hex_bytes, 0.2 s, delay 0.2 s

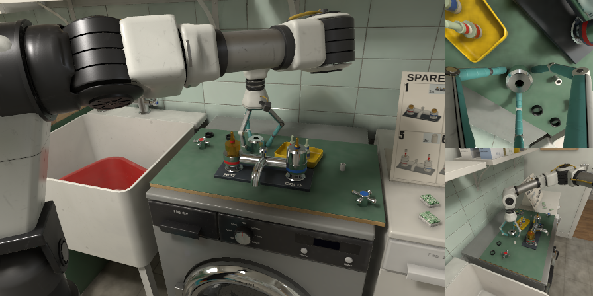R 81 513 934, 0 100 0, -98 0 18, 61, tips 0 -37 186, 32 18 186, -32 18 186. Base. Camera 1383, -3 48 88, 100 6 0

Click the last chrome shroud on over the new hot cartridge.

7FD801817800800800B148008377517CD7EB7598307E575A800800800
